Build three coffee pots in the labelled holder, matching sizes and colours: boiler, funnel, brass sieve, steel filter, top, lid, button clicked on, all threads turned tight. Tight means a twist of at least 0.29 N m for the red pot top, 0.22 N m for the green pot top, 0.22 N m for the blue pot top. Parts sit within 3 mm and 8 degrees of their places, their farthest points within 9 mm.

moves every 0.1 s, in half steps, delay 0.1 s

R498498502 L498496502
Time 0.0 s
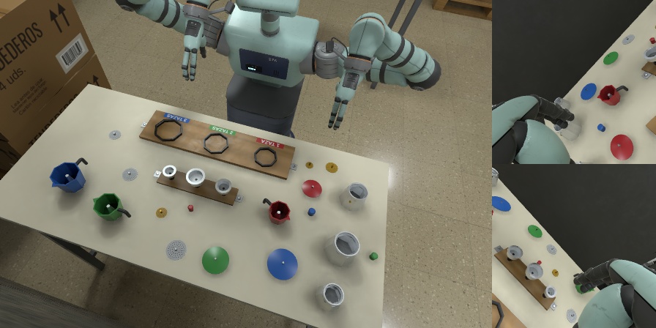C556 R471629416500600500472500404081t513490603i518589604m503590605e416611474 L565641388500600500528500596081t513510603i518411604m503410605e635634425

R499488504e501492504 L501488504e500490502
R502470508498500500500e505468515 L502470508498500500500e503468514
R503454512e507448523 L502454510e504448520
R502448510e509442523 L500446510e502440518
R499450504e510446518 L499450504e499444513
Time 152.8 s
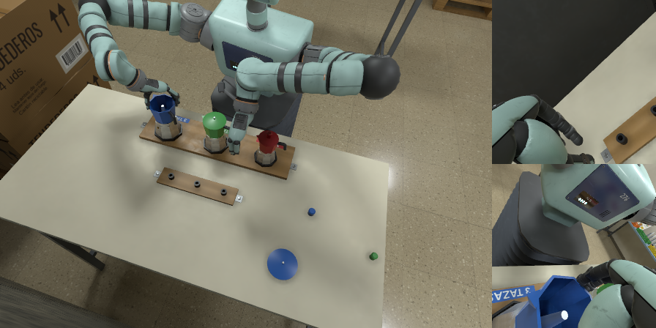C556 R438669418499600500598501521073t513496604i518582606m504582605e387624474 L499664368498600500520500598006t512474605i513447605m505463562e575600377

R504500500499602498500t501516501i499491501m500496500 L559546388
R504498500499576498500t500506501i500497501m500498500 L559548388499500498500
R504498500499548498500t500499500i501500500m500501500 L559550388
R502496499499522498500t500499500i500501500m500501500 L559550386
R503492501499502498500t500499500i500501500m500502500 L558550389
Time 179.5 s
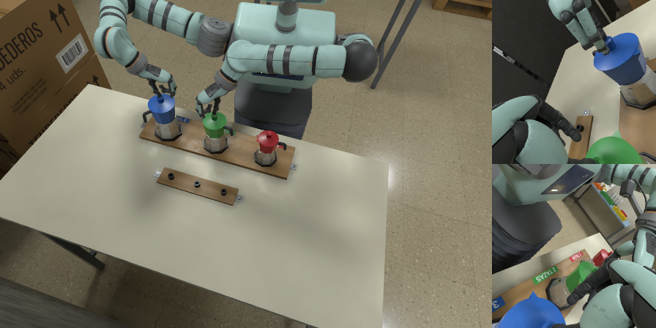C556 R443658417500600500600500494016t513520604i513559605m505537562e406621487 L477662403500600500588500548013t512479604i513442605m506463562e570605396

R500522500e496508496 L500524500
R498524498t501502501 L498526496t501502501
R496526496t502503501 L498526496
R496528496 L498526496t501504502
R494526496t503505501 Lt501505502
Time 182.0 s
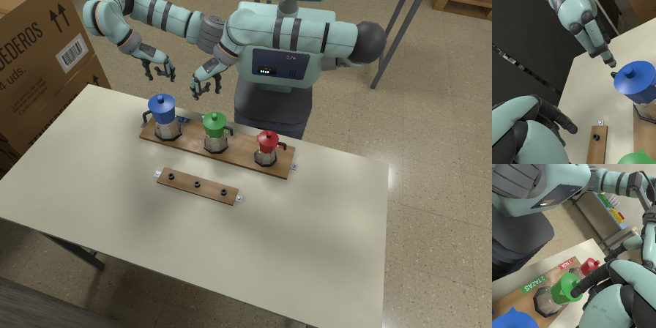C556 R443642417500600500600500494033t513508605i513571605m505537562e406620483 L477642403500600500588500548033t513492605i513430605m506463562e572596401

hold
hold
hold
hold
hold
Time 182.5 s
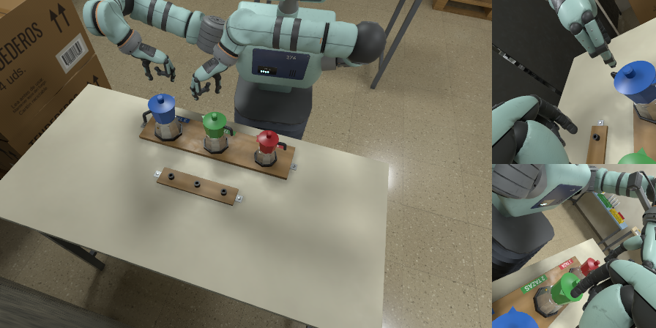C556 R443642417500600500600500494033t513508605i513571605m505537562e406620483 L477642403500600500588500548033t513492605i513430605m506463562e572596401

done
